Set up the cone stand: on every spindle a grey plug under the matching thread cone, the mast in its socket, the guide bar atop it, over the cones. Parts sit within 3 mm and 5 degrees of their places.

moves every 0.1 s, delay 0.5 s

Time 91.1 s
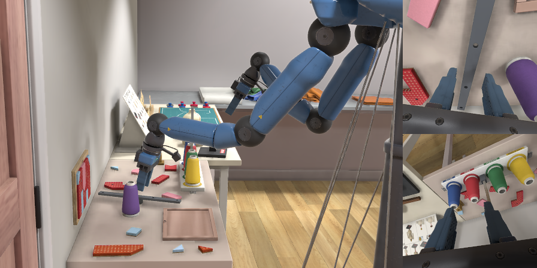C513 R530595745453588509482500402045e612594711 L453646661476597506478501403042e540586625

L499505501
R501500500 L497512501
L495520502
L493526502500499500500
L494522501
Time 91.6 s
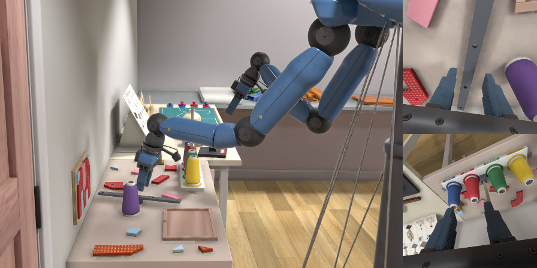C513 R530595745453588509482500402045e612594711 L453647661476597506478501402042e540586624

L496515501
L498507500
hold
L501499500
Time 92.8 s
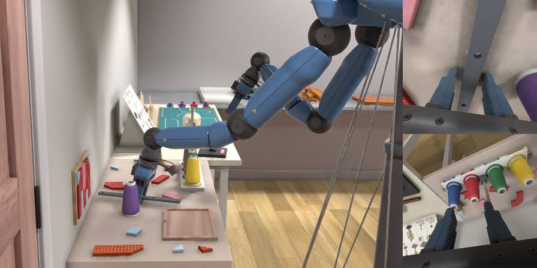C513 R530595745453588509482500402045e613594711 L450659662476597505479500402031e534581627

L501481503500503500500
L506470512500508500500
L512462523500514500500
L515460531500517500500
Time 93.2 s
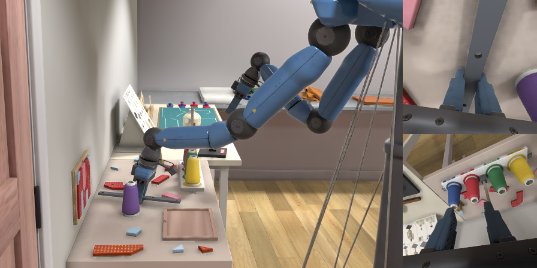C513 R530595745453588509482500402045e613594711 L450659662476597505479500402020e534581627

L518463536500518499500
L519464538500518500500
L518465538500518500500
L518466538500518500500
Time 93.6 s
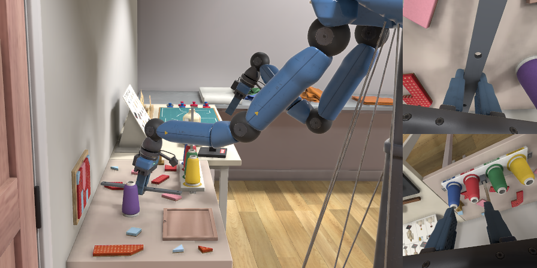C513 R530595745453588509482500402045e613594711 L452647667476597508467500406020e538584627

L519466538500518500500
L520467538500518499500
L519466539500518499500
L519466538500518500500
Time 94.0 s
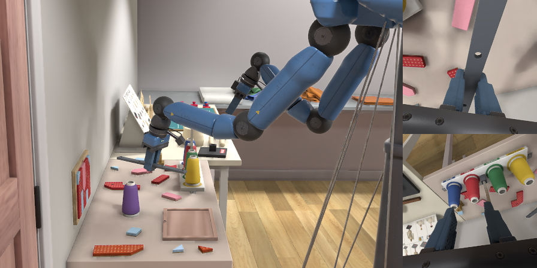C513 R530595745453588509482500402045e613594711 L460631683480597514443500418020e540582633

L520466538501518500500
L520466538501518500500
L519466537500517500500
L520466538500517500500
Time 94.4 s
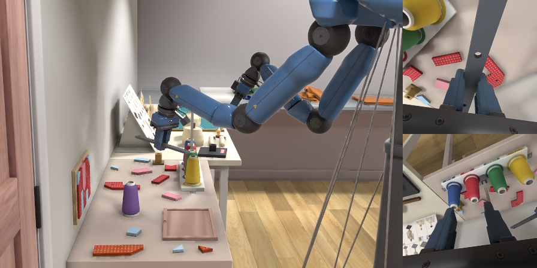C513 R530595745453588509482500402045e613594711 L467618698484597519425500434020e539579639

L520466538500518500500
L519466537500518500500
L518468534500516500500
L514476526500513500500
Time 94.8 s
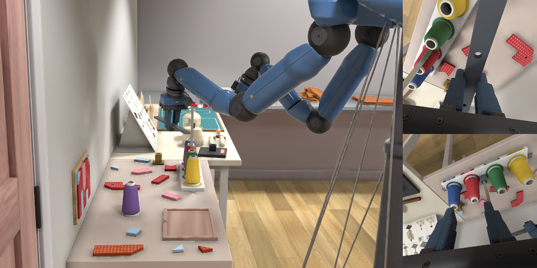C513 R530595745453588509482500402045e613594711 L476601717490597523408500460020e537569652

L509484517501509500500
L504491508
hold
hold
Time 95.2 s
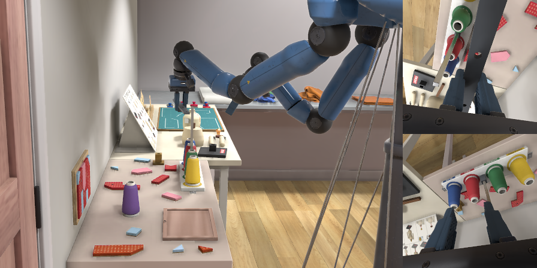C513 R530595745453588509482500402045e613594711 L484587734496597524401500486020e536556663

hold
L509501500
L516504501
L518507500
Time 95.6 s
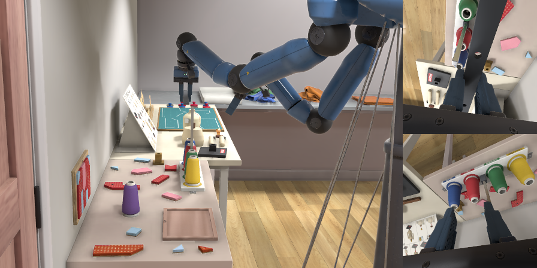C513 R530595745453588509482500402045e613594711 L487583739498597525400500494020e536551666

L514509500
L508510500
L502509500
L500510499
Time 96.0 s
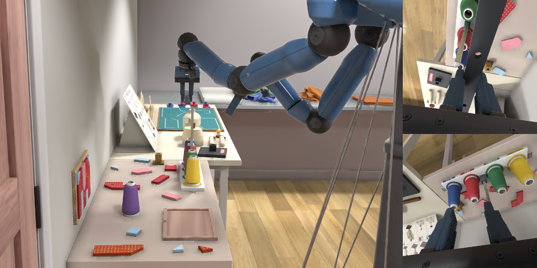C513 R530595745453588509482500402045e613594711 L490584739498597525400500493020e538554665

L500512499
L501514500
L501516500
L500516500
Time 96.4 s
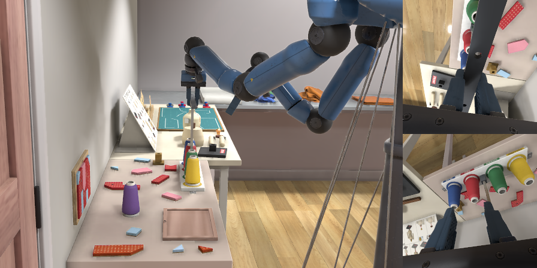C513 R530595745453588509482500402045e613594711 L494588739498597525400500493020e541558665

L499515499
L500515499
L500514499498500499500
L499509500
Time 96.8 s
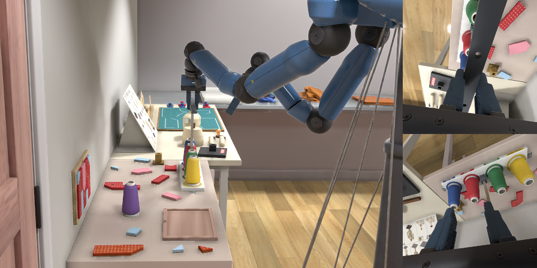C513 R531595745453588509482500402045e613594711 L494592739498597526400500493020e541560664

L499504500
L499502500
L500502500
hold
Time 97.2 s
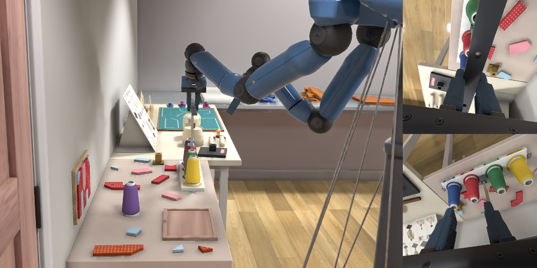C513 R531595745453588509482500402045e613594711 L494592739498596526400499493020e541560664

hold
L501502499500500500521
hold
L500502500
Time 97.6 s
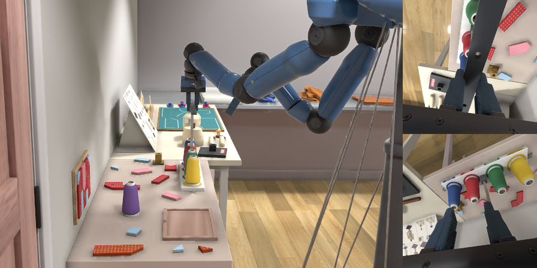C513 R530595745453588509482500402045e612594711 L493592739499597525400500493020e541559664

hold
hold
hold
L500498500
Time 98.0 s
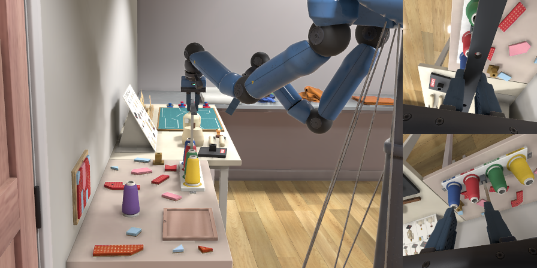C513 R530595745453588509482500402045e613594711 L494592739498597525400500493020e541560664

L500492500
L501483501
L503470506
L506460511
L510459518
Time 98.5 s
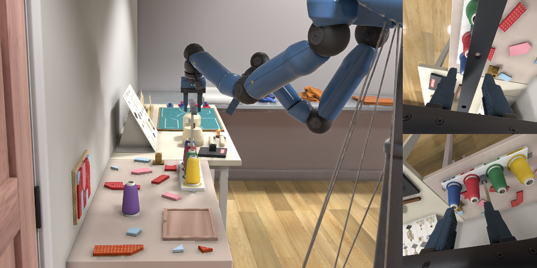C513 R530595745453588509482500402045e613594711 L494593739499597525400500493041e541560664

L512463523
L510472520
L506482513
L503492506
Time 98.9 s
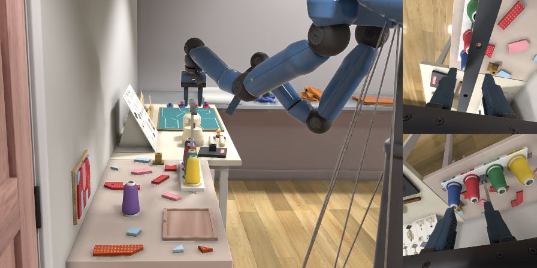C513 R530595745453588509482500402045e613594711 L494585740499597525400500493041e541556666

hold
hold
hold
hold
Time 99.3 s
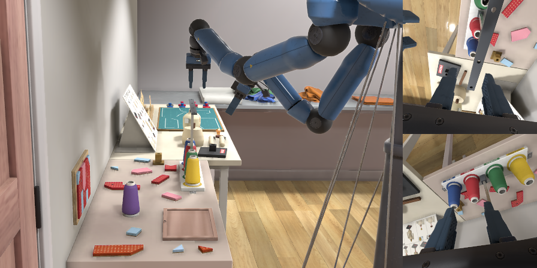C513 R530595745453588509482500402045e613594711 L498569749498597525400500493041e541542674

hold
hold
hold
hold
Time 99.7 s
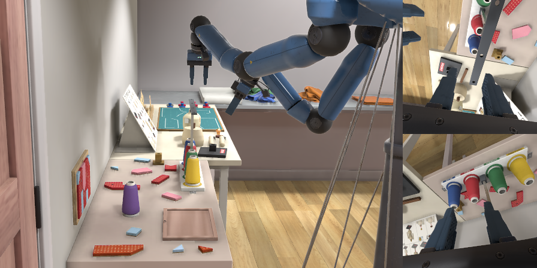C513 R530595745453588509482500402045e613594711 L499568750499597525400500493041e541541674

hold
hold
hold
hold
